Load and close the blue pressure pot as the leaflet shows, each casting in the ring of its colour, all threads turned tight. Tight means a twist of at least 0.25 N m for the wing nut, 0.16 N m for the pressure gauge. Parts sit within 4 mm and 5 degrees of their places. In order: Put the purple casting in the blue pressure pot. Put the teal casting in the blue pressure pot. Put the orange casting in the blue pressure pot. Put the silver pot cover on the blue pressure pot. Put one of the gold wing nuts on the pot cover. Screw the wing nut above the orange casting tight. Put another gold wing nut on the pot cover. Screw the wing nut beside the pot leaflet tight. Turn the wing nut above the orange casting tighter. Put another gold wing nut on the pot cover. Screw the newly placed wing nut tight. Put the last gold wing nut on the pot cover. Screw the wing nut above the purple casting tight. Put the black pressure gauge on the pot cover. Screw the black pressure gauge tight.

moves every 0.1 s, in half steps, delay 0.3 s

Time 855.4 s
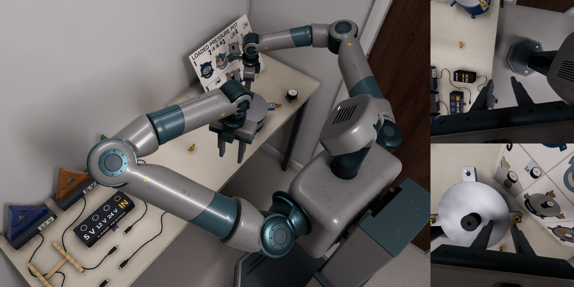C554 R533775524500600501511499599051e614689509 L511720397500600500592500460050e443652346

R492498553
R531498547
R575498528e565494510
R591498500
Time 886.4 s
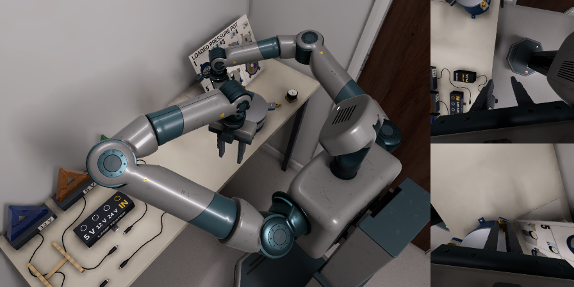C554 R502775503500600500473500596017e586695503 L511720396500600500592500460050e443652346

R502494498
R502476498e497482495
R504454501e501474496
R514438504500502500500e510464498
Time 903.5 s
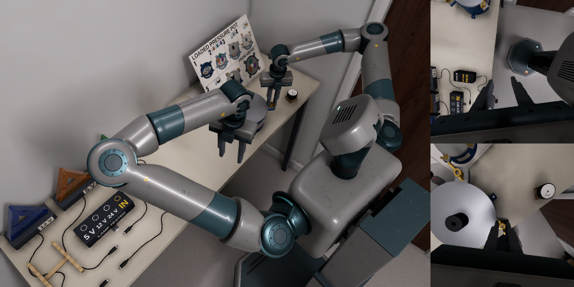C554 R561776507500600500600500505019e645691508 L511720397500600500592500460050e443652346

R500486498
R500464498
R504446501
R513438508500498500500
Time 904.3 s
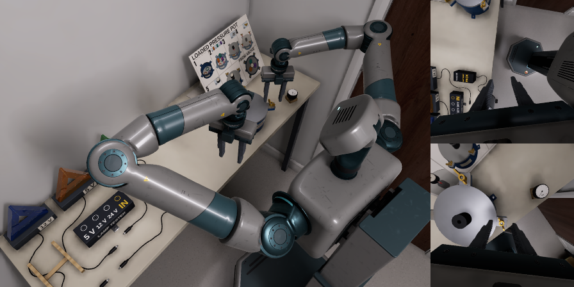C554 R563767509500600500600500504054e648687507 L511720397500600500592500460050e443652346

R597520596500472500500
R600526598500470498500
R597530594502472498500
R585538582502474498500e545522487
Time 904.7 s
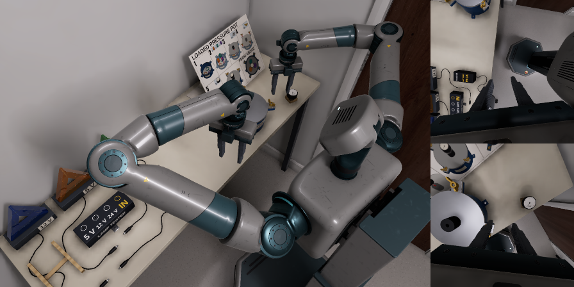C554 R575767521499600499599501516054e659690505 L511720397500600500592500460050e443653346

R567546563502480500500e532522491
R544554541
R525552524
R510542512
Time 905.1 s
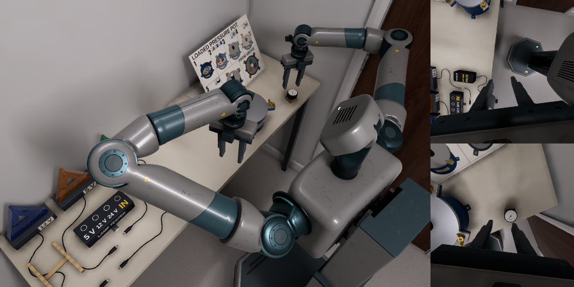C554 R589773535500600499595501530054e667695502 L511720397500600500592500460050e443653346

R506528503
R502514498
hold
hold
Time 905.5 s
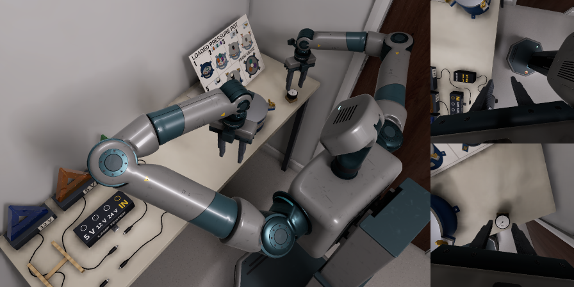C554 R592781538500600499594501533054e668698502 L511720397500600500592500460050e443652346

hold
hold
R501518496500500500520
R501538494
R501552494
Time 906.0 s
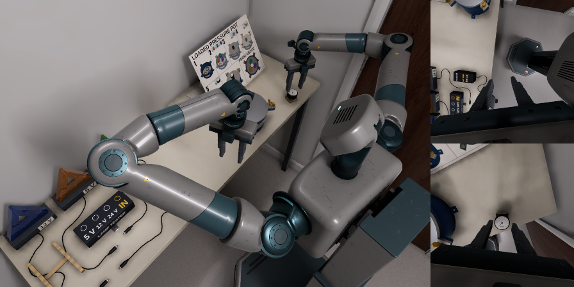C554 R592782538500600500594500533054e668698502 L511720397500600500592500460050e443652346

R499552496
R499542496
R498530498
R500518498
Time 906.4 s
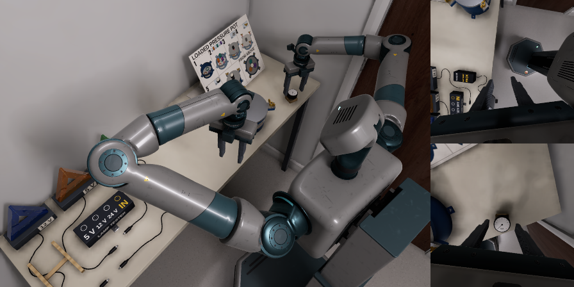C554 R592789538500600499594500533074e667700503 L511720397500600500592500460050e443652346

hold
hold
hold
hold
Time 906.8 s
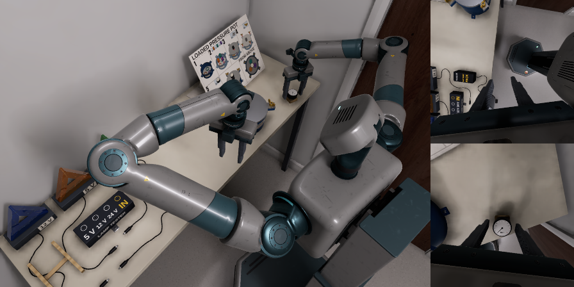C554 R592793538500600500594500533074e667702503 L511720397500600500592500460050e443652346

R501496496500500500460
R501496496500500500460
R501496496500500500460
R498496498500500500490
R498484498502500500490
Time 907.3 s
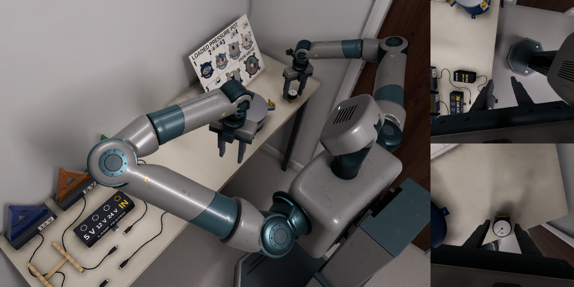C554 R592793538500600500594500533049e667702503 L511720397500600500592500460050e443652346

R496462497502500500490
R487438492502486500500e490474502
R469420481500460500500
R448412468500430498500
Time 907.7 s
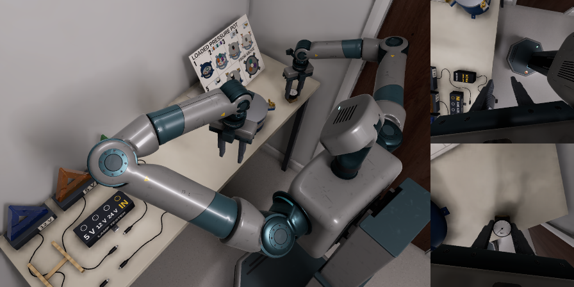C554 R592792538500600500594500533048e667702503 L511720397500600500592500460050e443652346

R425408458500408498500
R409410450500396498500
R399416444500390500500e420460520
R394422441500388500500e412458519
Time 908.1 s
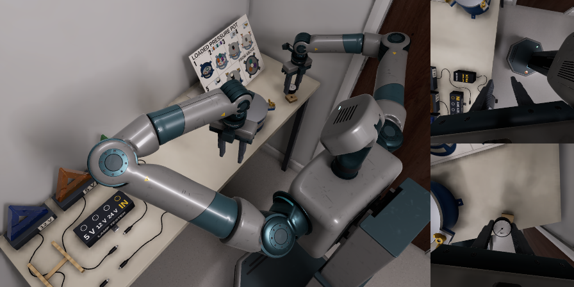C554 R585779534500600500581500559048e664696504 L511720397500600500592500460050e443652346

R390426439500388500500e404460518
R389432434500388500500e401464515
R385438432500388500500e397466513
R387444432498390500500
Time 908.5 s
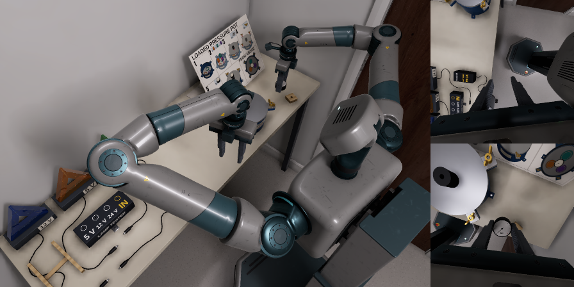C554 R569767526500600500533500594048e652690507 L511720397500600500592500460050e443652346

R389450434500394500500
R396458438500400500500
R406468441500410500500
R417482449500426500500
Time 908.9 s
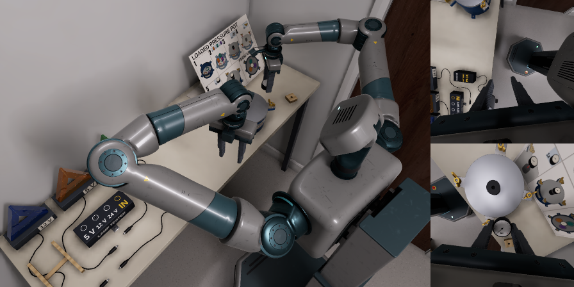C554 R551758516500600500474500596048e636685508 L511720397500600500592500460050e443652346

R428498455500444502500
R445516465500464502500e439508499
R461532476500480502500e458512500
R478538485
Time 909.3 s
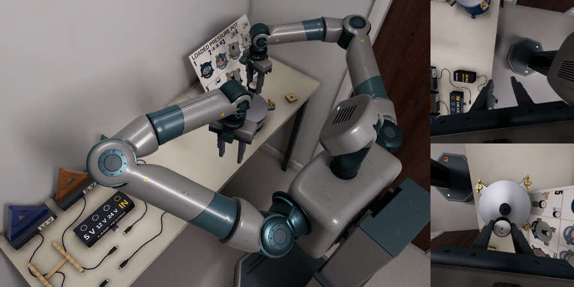C554 R537754508501600500435500576048e622684508 L511720397500600500592500460050e443652346

R491536493
R499524496
R500512498
hold
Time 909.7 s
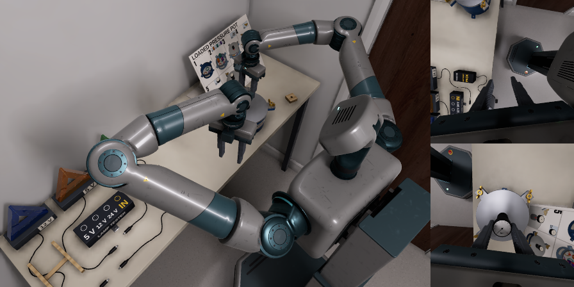C554 R532760505500600500429500570048e617685508 L511720397500600500592500460050e443652346

hold
hold
R502504498
R502510500
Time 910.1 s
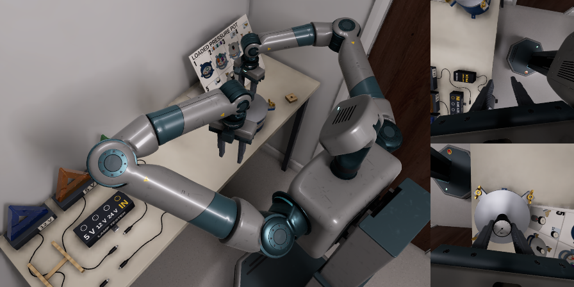C554 R532762505500600500429500570048e617686509 L511720397500600500592500460050e443652346

R502514500
R502514498
R500512498
R500510498500506500500
R500506498500544500500
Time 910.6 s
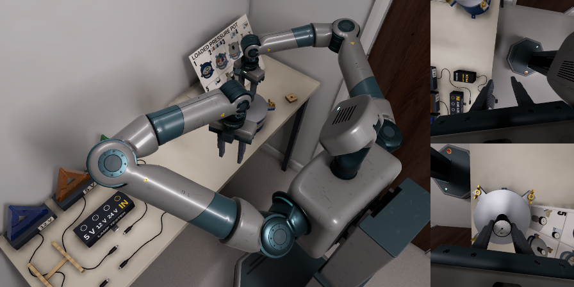C554 R532764505500600500429500570048e617687509 L511720397500600500592500460050e443652346

R500502498500580500500
R500502498500578500500
R500502498500552500500
hold
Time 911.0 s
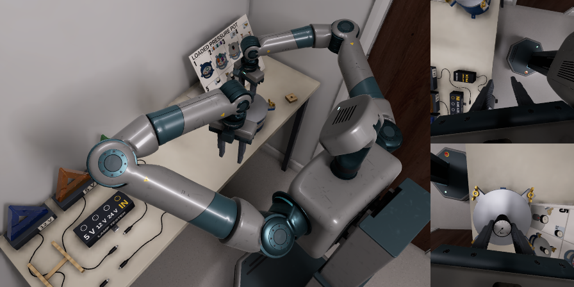C554 R532765505500600500442500581048e617688509 L511720396500600500592500460050e443652346

hold
hold
hold
R500500498500546500500e496490497
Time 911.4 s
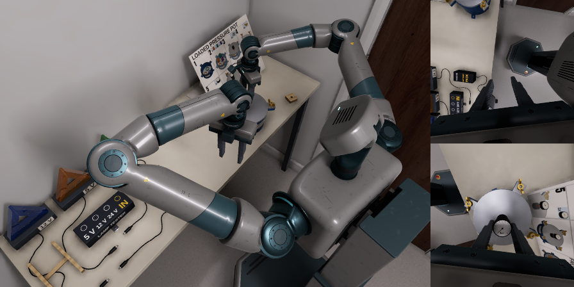C554 R532765505500600500461500592048e617688509 L511720397500600500592500460050e443653346

R500498498500592500500
R501498496500630500500
R501496496500644500500
R501494496500648500500e497480495
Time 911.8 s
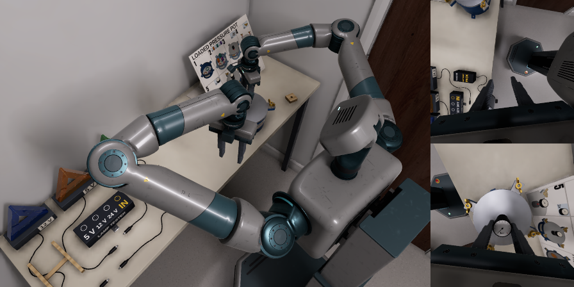C554 R532765505500600500479500598048e617686509 L511720397500600500592500460050e443653346

R501492496500650500500
R501490496500652500500
R501490496500644500500
R501488496500606500500
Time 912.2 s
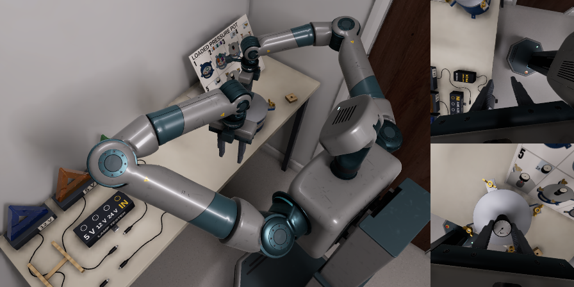C554 R532765505500600500554500584048e616684508 L511720397500600500592500460050e443653346

R500488498500562500500
hold
hold
hold
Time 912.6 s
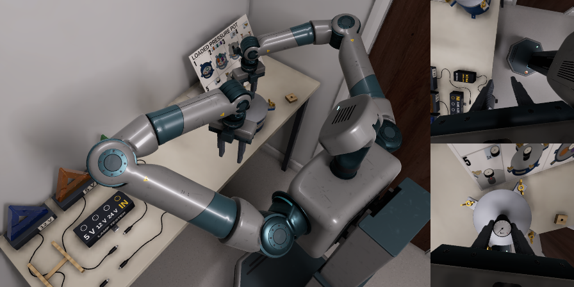C554 R532765505500600500594500535048e616682507 L511720397500600500592500460050e443652346

hold
R502488498500500500522
hold
hold
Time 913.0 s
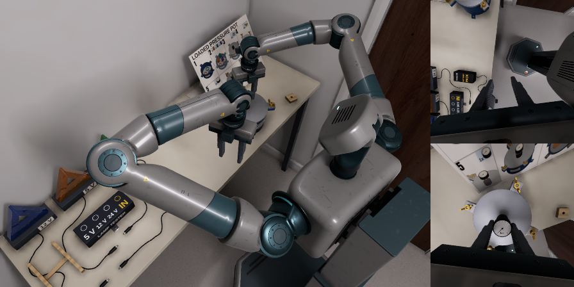C554 R532765505500600500595500531048e616682507 L511720397500600500592500460050e443652346

hold
R500504498
R491506495e482498497
R482508487
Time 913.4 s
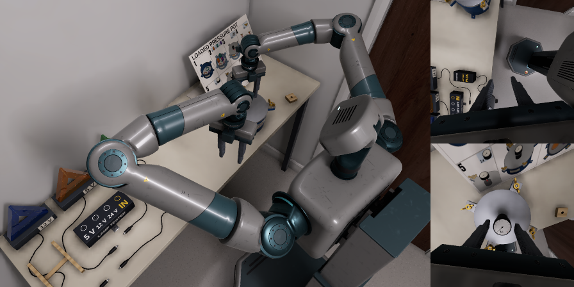C554 R532763505500600500595500531070e616681507 L511720396500600500592500460050e443652346

R486506470
R491502450
R489500440
R473500437
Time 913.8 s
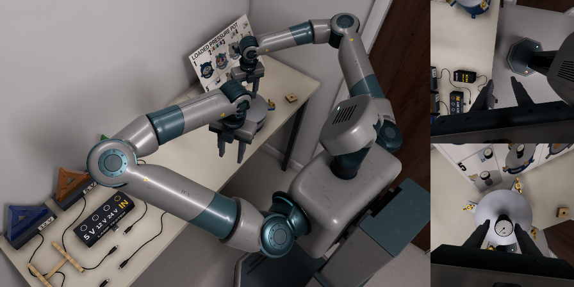C554 R530765503500600500595500531070e614681507 L511720397500600500592500460050e443652346

R449498450500500502500
R430498467
R425498499
R434500524
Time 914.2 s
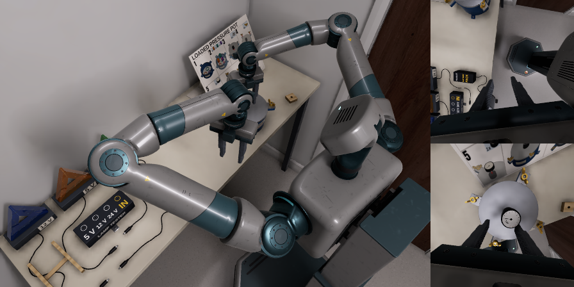C554 R528765495501600500595499531072e609679506 L512720397500600500592500460050e443652346

R452500549
R470500566
R489500573
R505498572
